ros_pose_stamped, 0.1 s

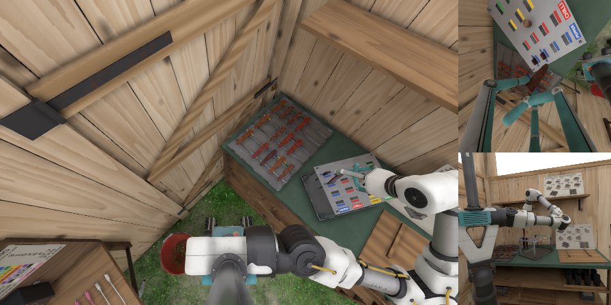R 267 -439 336, 43 7 -90, -55 81 -21, 44, tips 0 -20 200, -38 -22 122, -18 11 200. Base. Camera 49 -13 1033, 42 0 -91, -1 -100 -1
pose: {position: {x: 0.2668, y: -0.4390, z: 0.3364}, orientation: {x: -0.308, y: 0.924, z: -0.039, w: 0.222}}
gripper: {position: 0.0443}
thumb: {thumb_x: 0.0000, thumb_y: -0.0203, thumb_z: 0.1999}
index: {index_x: -0.0378, index_y: -0.0223, index_z: 0.1218}
middle: {middle_x: -0.0183, middle_y: 0.0112, middle_z: 0.2003}
base: {forward: 0.0000, left: 0.0000, turn_left: 0.000}

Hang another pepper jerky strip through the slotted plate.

pose: {position: {x: 0.2345, y: -0.4725, z: 0.3223}, orientation: {x: -0.345, y: 0.909, z: -0.036, w: 0.230}}
gripper: {position: 0.0292}
thumb: {thumb_x: 0.0000, thumb_y: -0.0181, thumb_z: 0.1992}
index: {index_x: -0.0376, index_y: -0.0223, index_z: 0.1216}
middle: {middle_x: -0.0152, middle_y: 0.0072, middle_z: 0.1992}
base: {forward: 0.0000, left: 0.0001, turn_left: 0.000}
